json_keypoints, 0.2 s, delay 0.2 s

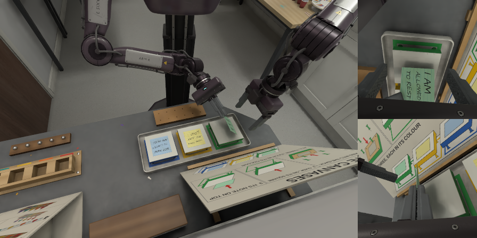R 403 148 905, 80 50 -32, 20 -74 -64, 0. L 415 226 911, 7 -26 -96, 97 26 0, 90. Base. Camera 772 -25 1415, -56 3 -83, 2 100 2
{"right": {"points": [306.8, 88.2, 943.6, 401.3, 155.3, 911.1, 405.3, 140.5, 898.3]}, "left": {"points": [407.1, 256.7, 1026.3, 468.3, 240.2, 910.6, 362.4, 211.7, 910.6]}, "base": [0.0, 0.0, 0.000]}

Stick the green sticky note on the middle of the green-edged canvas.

{"right": {"points": [301.7, 95.8, 937.0, 395.9, 163.3, 904.4, 399.9, 148.5, 891.5]}, "left": {"points": [407.1, 255.9, 1026.4, 468.4, 239.6, 910.7, 362.5, 211.2, 910.6]}}
